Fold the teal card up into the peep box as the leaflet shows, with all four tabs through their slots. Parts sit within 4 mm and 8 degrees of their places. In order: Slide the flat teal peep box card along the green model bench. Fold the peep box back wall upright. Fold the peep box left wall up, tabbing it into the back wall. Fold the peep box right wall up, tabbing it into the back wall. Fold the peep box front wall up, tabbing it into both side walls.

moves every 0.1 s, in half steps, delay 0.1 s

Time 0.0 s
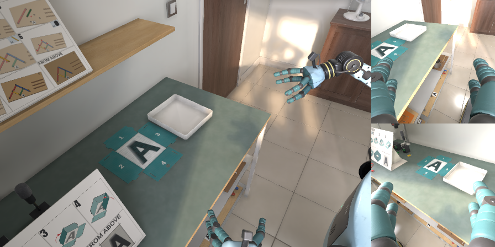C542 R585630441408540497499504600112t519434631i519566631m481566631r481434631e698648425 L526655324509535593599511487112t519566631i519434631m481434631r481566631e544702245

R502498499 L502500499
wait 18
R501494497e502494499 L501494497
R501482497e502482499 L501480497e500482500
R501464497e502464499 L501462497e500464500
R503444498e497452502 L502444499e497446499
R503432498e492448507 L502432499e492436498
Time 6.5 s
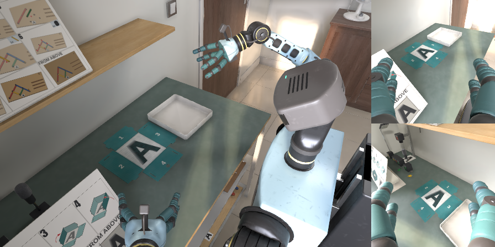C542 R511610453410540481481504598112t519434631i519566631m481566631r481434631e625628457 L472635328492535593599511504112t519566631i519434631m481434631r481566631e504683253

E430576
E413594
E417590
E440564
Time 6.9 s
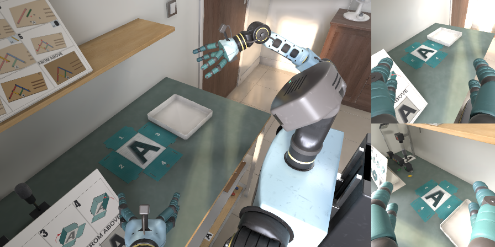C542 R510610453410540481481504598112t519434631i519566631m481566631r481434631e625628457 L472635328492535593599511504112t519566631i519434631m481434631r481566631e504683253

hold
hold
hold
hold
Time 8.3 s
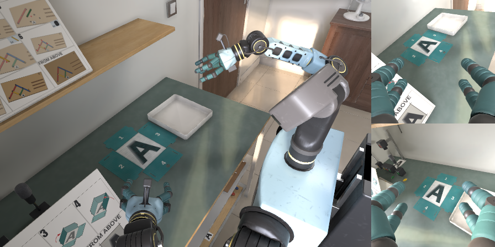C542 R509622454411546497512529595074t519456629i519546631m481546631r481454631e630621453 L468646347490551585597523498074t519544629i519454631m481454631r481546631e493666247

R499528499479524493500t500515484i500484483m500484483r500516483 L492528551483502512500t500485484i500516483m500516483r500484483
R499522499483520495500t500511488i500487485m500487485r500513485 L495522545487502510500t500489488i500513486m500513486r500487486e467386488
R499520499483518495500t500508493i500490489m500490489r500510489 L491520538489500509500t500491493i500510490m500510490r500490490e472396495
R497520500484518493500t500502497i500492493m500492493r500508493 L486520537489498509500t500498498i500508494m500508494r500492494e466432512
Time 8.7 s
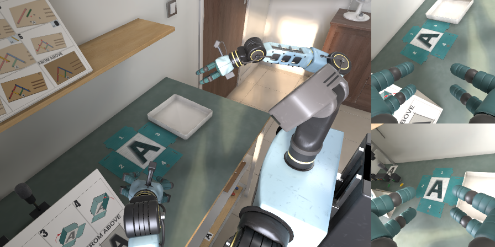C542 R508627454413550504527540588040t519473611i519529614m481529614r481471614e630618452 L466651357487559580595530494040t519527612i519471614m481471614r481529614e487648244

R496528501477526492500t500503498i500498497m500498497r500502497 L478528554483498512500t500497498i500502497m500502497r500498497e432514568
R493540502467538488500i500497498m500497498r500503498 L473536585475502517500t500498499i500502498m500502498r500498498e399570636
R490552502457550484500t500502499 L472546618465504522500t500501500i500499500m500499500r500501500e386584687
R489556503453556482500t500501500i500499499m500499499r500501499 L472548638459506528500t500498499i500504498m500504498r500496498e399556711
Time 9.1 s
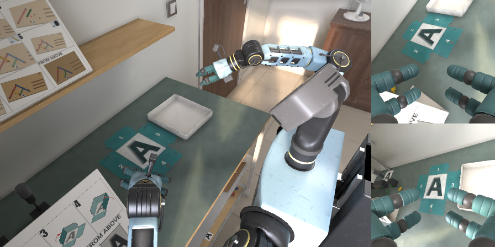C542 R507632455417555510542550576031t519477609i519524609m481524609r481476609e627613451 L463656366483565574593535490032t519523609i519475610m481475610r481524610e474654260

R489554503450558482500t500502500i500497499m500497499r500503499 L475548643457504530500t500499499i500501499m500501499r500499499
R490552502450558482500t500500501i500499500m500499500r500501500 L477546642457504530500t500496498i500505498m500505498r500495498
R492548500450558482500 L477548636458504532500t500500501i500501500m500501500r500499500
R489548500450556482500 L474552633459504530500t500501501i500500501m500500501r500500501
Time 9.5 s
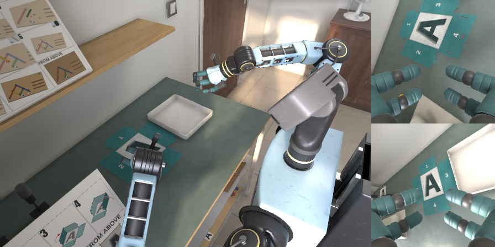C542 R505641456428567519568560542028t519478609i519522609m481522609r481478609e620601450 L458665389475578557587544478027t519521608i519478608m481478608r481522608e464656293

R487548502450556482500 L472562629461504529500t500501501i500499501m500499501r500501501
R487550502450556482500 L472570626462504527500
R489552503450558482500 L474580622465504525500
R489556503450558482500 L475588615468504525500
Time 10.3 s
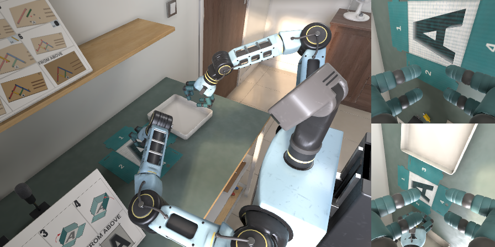C542 R502660457456589512580545459029t519477610i519523609m481523609r481477609e599591450 L449691427455585528573552456028t519522609i519478609m481478609r481522609e475651337

R489600503454552484500e431534534 L491574547
R490616504462546485500 L495554531
R490622502474532489500 L499532516
R493620502486518495500e445548531 L500516506
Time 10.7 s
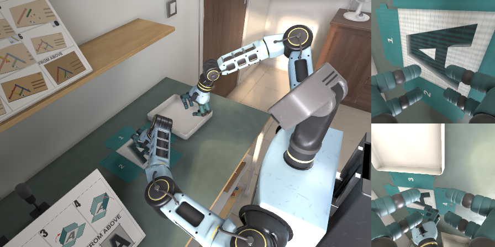C542 R500677458466594500567524430029t519477610i519523609m481523609r481477609e588596455 L447702435454585527572553455028t519522609i519478609m481478609r481522609e482653344

R494598500e462546527
R497570500
R500540500
R500518497
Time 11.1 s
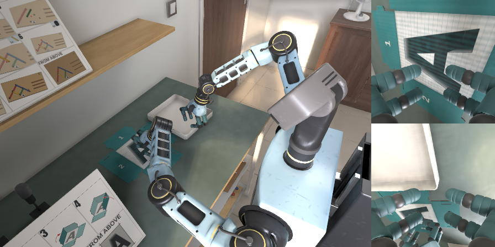C542 R499693459468595497563519425029t519477610i519523609m481523609r481477609e583602458 L447704436454585528572553456028t519522609i519478609m481478609r481522609e482654344

hold
hold
hold
hold
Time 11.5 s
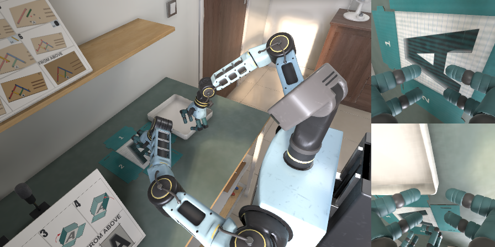C542 R499694459467594498563520425029t519477610i519523609m481523609r481477609e582602458 L447704436455585528572553456028t519522609i519478609m481478609r481522609e482654344

hold
L501498496
R501496496
hold
L501498496
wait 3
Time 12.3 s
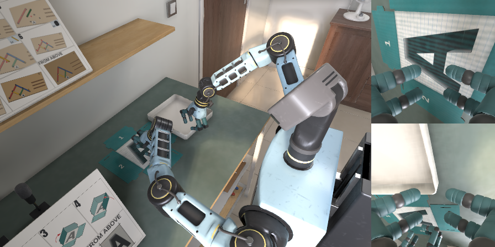C542 R499694459467594498563520425029t519477610i519523609m481523609r481477609e582602458 L447704435455585528572553456028t519522609i519478609m481478609r481522609e482654344

R503496500
R509492511503502500500
R519482529504508501500
R535472550507514501500
R551462571507520501500
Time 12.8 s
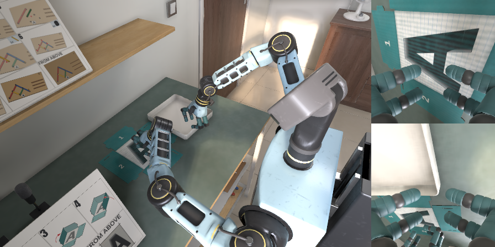C542 R501692463467594500561522424029t519477610i519523609m481523609r481477609e586601458 L447704435455585528572553456028t519522609i519478609m481478609r481522609e482654344

R566456584510524501500e579506502
R581454589509528503500e593516501
R590458588506530503500e603528500
R595466575503530503500e607540498
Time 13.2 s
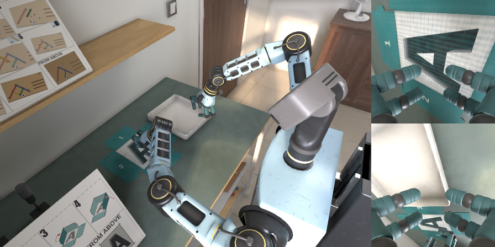C542 R513685477466594509549526417029t519477610i519523609m481523609r481477609e601603458 L447704435455585528572553456028t519522609i519478609m481478609r481522609e482654344

R591480558497528503500e600558500
R578494537493526504500e593576501
R560508513487520504500e575594506
R535520490485512504500e554608510
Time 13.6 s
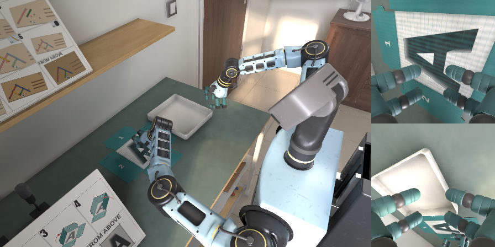C542 R526683485464593511535524410029t519477610i519523609m481523609r481477609e617614458 L447704435455585528572553456028t519522609i519478609m481478609r481522609e482654344

R507526467483502503500e529620517
R479528447484494502500e499622524
R451524430486484500500e474622527
R434514419490478499500e447606529 Le503500503
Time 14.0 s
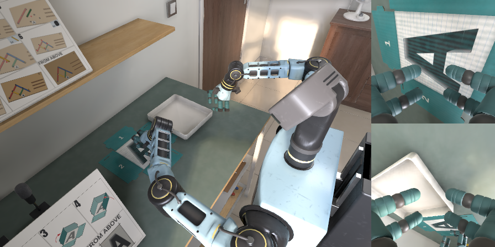C542 R525687479462593502536516408029t519477610i519523609m481523609r481477609e620632460 L447704435455585528572553456028t519522609i519478609m481478609r481522609e482654344

R422504414496472499500e428588528
R419490414501468499500e417564525
R424482418507468496500e411546523
R432476426510470496500e413528518
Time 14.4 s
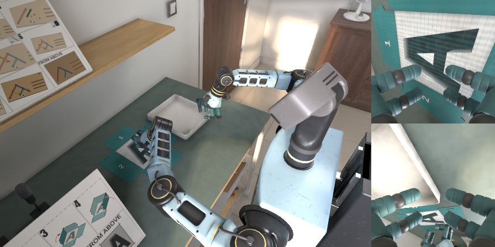C542 R512687466464593495550515415029t519477610i519523609m481523609r481477609e608644465 L447704435455585528572553456028t519522609i519478609m481478609r481522609e482654344

R444474437513474496500e420512514
R455474448514478497500e439502511
R468478461511484497500e449498506
R481484476507490498500
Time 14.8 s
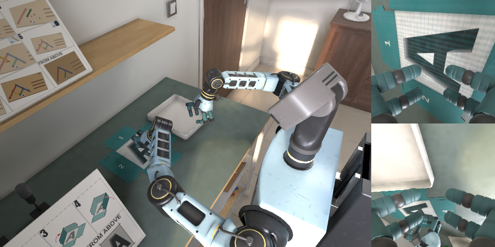C542 R504683456467594497562519424029t519477610i519523609m481523609r481477609e597646467 L447704435455585528572553456028t519522609i519478609m481478609r481522609e482654344

R490490487
hold
hold
hold
R499500496 L504522501
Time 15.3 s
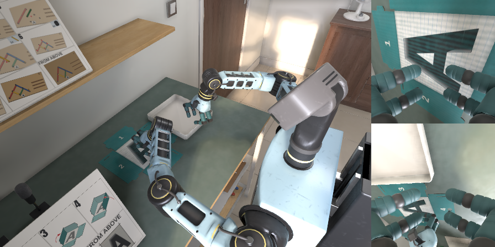C542 R503683456467594497563520425029t519477610i519523609m481523609r481477609e595646467 L447704435455585528572553456028t519522609i519478609m481478609r481522609e482654344

R496502493500498497500 L506544506
R489506489498498493500 L506554506
R481510485498498490500 L503548503
R477512483497498489500 L501530499
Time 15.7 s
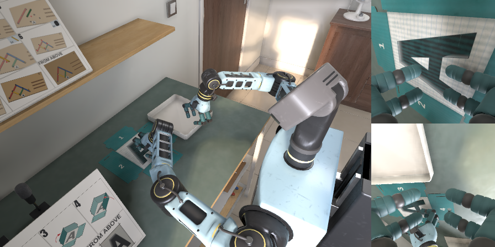C542 R502684455469595497564518425029t519477610i519523609m481523609r481477609e592646467 L447710436455585528572553456028t519522609i519478609m481478609r481522609e485656346

R473514482497498489500
R471516483496498487500 L500510497r500502501
R470516482496500487500 L500508497t500503502r500503502
R470516482496500487500 L504508490500500500500t500504503r500504503
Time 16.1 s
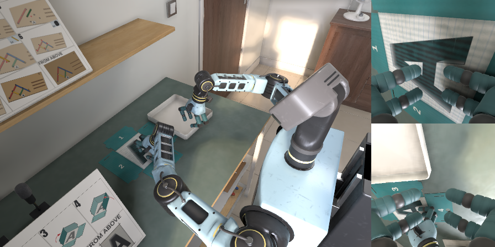C542 R497686452477597494566511426029t519477610i519523609m481523609r481477609e584649466 L448712436455585528572553456025t519520607i519478609m481478609r481520607e486656346

R470514482496498487500 L510508479t500505503r500505503
R473514482497498486500 L521508459500502500500t500506503r500506503e465526452
R473514479497498486500 L532508439500504500500t500507504e454532433
R473514479497498486500 L544508426500506500500t500507504r500507504e451534422
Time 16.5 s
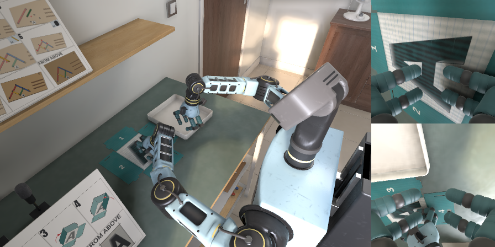C542 R493689450484598491567505426029t519477610i519523609m481523609r481477609e575650465 L450712434455585528572553455025t519519607i519478609m481478609r481519607e481659340

R471516481496498487500 L554508421499506501500t500508504r500508504e456530421
R473518482496498487500 L562508421499506501500t500508504r500508504e465528427
R474520483496498487500 L565510424499506501500t500508504
R474520483496498487500 L568510427t500508504r500508504
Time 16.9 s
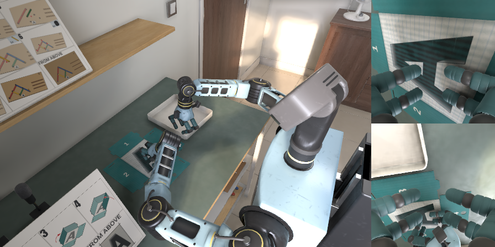C542 R489692447491599488568497427029t519477610i519523609m481523609r481477609e567651462 L458711422456585530571553453027t519521608i519478609m481478609r481521608e474663328

R474520483496498487500 L571510427497506500500t500508504r500508504
R477522483496498487500 L572510428497506500500
R479524485497498486500 L574510430497506500500t500509504r500508505
R480526486498500487500 L574512430499506501500r500508505
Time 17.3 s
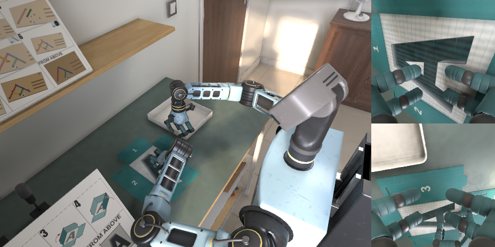C542 R485695445499599485568490428029t519477610i519523609m481523609r481477609e560652459 L469711411457585531569553451028t519522608i519478609m481478609r481522608e471665319

R481528488498500487500 L574512432499506501500e498522459
R483530489496498487500 L577512435499506501500t500508504r500508504
R483530489496498487500 L581512442499506501500
R483530489496498487500 L587512456500508500500r500509505e501502499
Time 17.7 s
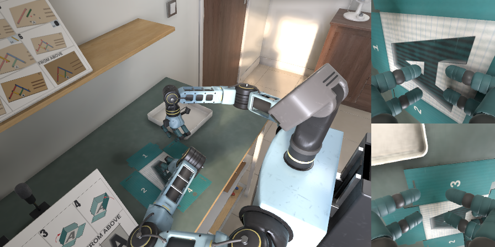C542 R482700443507598483568483429029t519477610i519523609m481523609r481477609e554653455 L480711401458585532567553448028t519522609i519478609m481478609r481522609e471668314

R486530489496498487500 L590510470500508500500t500509505e497484520
R486530489496498487500 L592512489499508501500e502476544
R487528490497498489500 L592512503499506501500e509476559
R489526492497500489500 L584512511499506501500e512476562
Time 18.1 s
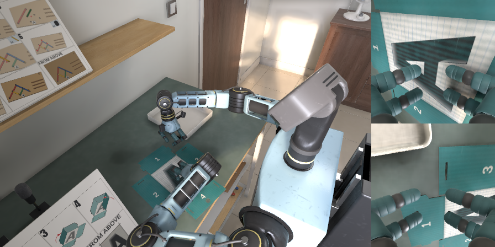C542 R479705441514597481567476430029t519477610i519523609m481523609r481477609e547654451 L494711397460585534565553446028t519522609i519478609m481478609r481522609e471664319

R490522493497500492500 L572512514r500509504e514474561
R493516496498500493500 L554512513e511476549
R496510496 L538512509501502501500r500510504e509480537
hold
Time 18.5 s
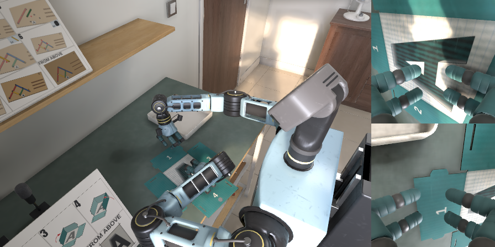C542 R478709440520596479566471431029t519477610i519523609m481523609r481477609e543654447 L505711399461585534564552444028t519522609i519478609m481478609r481522609e472660327

hold
R500500500
L506512500
hold
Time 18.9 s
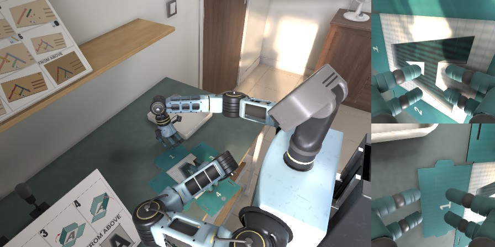C542 R477709440520596479566471431029t519477610i519523609m481523609r481477609e543654447 L506711400461585535564552444028t519522609i519478609m481478609r481522609e472659328

hold
R499512501499498499500 L504508499
R496526501 L503504497t500509504
R499528499
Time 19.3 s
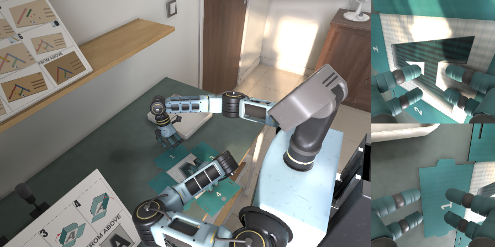C542 R477711440521596479566471431029t519477610i519523609m481523609r481477609e542654445 L506711400462585535564552443029t519523610i519478609m481478609r481523609e472659328

R504522493 L501504496r500509504
R513512487 Lr500508504
R517504483
R514500486 Lt500502500i500503498m500503498r500499499
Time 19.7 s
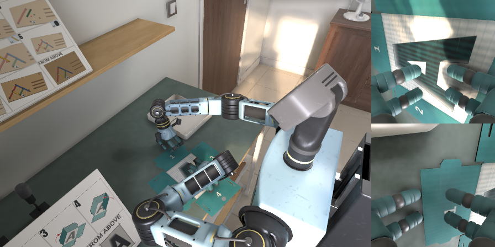C542 R478713439521596479566471431029t519478609i519523609m481523609r481477609e543656446 L506710400461585535564552444031t519525610i519478609m481478609r481525610e472659328

R510496490499500501500 Lt500497498i500507496m500507496r500493496
R506486494 Lt500494496i500510494m500510494r500489493
R506474494 Lt500494497i500507496m500507496r500490495
R507460493r500501500 Lt500501501i500494503m500494503r500503502
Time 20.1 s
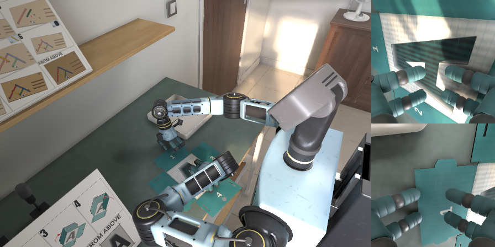C542 R479712438520596479567471431029t519477610i519523609m481523609r481477609e544656447 L506712400461585535564552444018t519520607i519486604m481486604r481516605e472659328

R510450490 Lt500503502
R514446486 Lr500507504
R517446483
R521448478 Lt500502501
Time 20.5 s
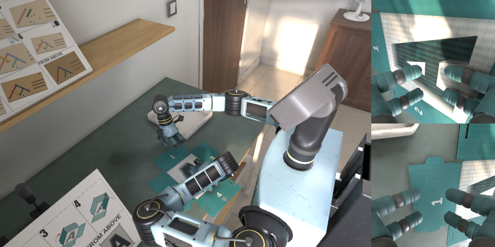C542 R480704436520596479567471431029t519477610i519523609m481523609r481478609e546654450 L506711400461585535564553444027t519521608i519478609m481478609r481521608e472659328

R522452477e510480515 Lt500503501r500502501
R511460489e503468511
R497472506e493470502 Lr500503501
R481512531 Lt500502502
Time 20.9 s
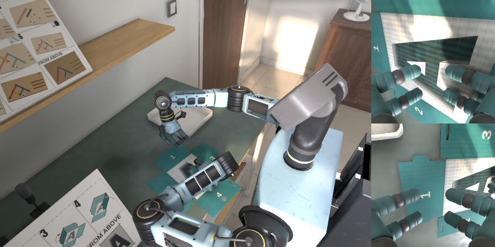C542 R482697434520596479567471431029t519477610i519523609m481523609r481478609e548650452 L506711400461585535564553444028t519522608i519478609m481478609r481522609e472659328

R472552549
R481582551 Lt500503502
R495588540
R509568517 Lr500502501
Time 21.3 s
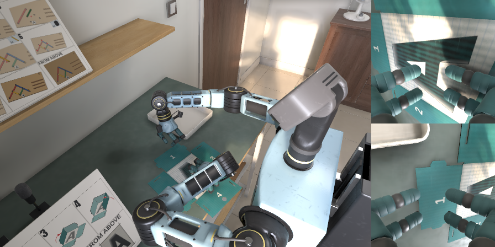C542 R479707442521595478566470432029t519477610i519523609m481523609r481478609e544651449 L506711400461585535564553444028t519522609i519478609m481478609r481522609e472659328

R517542500 Lr500502502
R518516487
R518498484t500505499i500495500m500495500r500505500
R518478481501500501500
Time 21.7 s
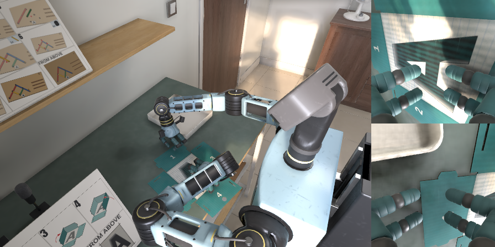C542 R481712441520596479567471431028t519478609i519522609m481522609r481478609e547654450 L506711400461585535564553444028t519522609i519478609m481478609r481522609e472659328

R519460480503500503500t500505500i500495500m500495500r500505500
R525450474506500506500t500505500i500495500m500495500r500505500
R529448470510500510500t500505500i500495500m500495500r500505500 Lt500503502
R533452466509500517500t500505500i500495500m500495500r500505500
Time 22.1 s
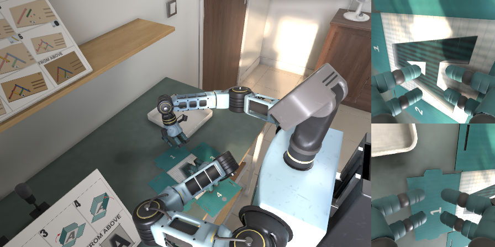C542 R485705438517597482567475431014t519485609i519516609m481516609r481485609e552652454 L506711400461585535564552444028t519522609i519478609m481478609r481522609e472659328

R536458463507500524500t500505500i500495500m500495500r500505500
R536468463503502528500t500505500i500495500m500495500r500505500
R535478464500502531500t500505500i500495500m500495500r500505500
R529486467498502531500t500505500i500495500m500495500r500505500
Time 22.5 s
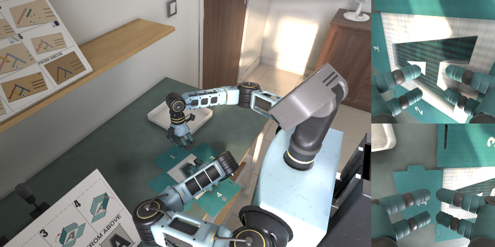C542 R490700432502599485570488429003t519491609i519510609m481510609r481490609e562652460 L506711400461585535564552444029t519522609i519478609m481478609r481522609e472659328

R525492471496502530500t500505500i500495500m500495500r500505500
R519496477495502528500t500502500i500497500m500497500r500502500
R512498484496502524500t500502498i500497498m500497498r500503498
R507498490496502516500t500502498i500497498m500497498r500503498
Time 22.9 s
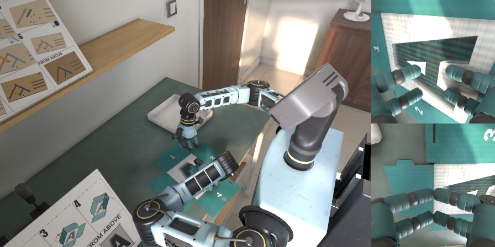C542 R493699428486598484570498429000t519494609i519507609m481507609r481493609e572653463 L506711400461585535564552444029t519522609i519478609m481478609r481522609e472659328

hold
Rt500502499 Lr500503501
hold
hold
R496500501500500497500t500500499i500499499m500499499r500501499 L501506499r500503502
